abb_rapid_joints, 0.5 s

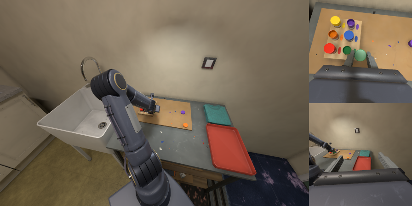R joints 8 -17 -33 111 59 88 69, 335 -287 1225, 57 81 -10, 82 -57 5, 110. L joints 90 17 45 121 67 -17 93, 342 557 888, 42 42 -80, 70 -71 -1, 36. Torso joints 487. Base. Head 56 43. Camera 17 69 1506, 41 61 -68, 83 -56 0
T_ROB_R: MoveAbsJ [7.7,-16.8,-32.8,110.6,59.0,88.0,69.1], vmax, fine, tool0;
T_ROB_R: g_MoveTo 110.0;
T_ROB_L: MoveAbsJ [90.4,16.5,44.7,120.8,66.9,-17.0,93.1], vmax, fine, tool0;
T_ROB_L: g_MoveTo 36.3;
Set_torso [486.6];
Set_base [0.0,0.0,0.0];
Set_head [55.8,42.7];

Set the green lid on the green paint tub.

T_ROB_L: MoveAbsJ [107.4,13.7,52.0,124.2,47.7,-11.3,109.1], vmax, fine, tool0;
T_ROB_L: g_MoveTo 0.0;
